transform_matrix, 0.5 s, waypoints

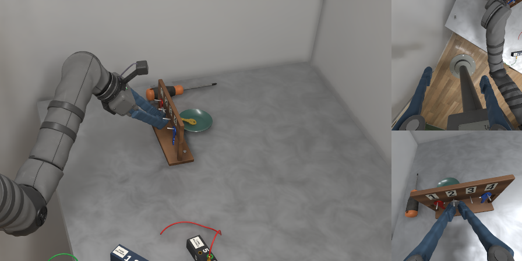R 672 -281 56, 52 -50 -70, -69 -72 0, 6. L 415 22 379, 0 0 -100, -40 -92 0, 124. Camera -382 -872 1069, 69 32 -65, 47 -88 6
right matrix: 0.504 -0.691 0.518 0.672 -0.482 -0.723 -0.495 -0.281 0.717 0.000 -0.697 0.056; gripper: 0.006
left matrix: 0.917 -0.398 -0.002 0.415 -0.398 -0.917 0.000 0.022 -0.002 0.001 -1.000 0.379; gripper: 0.124

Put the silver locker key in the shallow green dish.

right matrix: 0.382 -0.806 0.452 0.648 -0.678 -0.576 -0.456 -0.256 0.628 -0.132 -0.767 0.109; gripper: 0.000
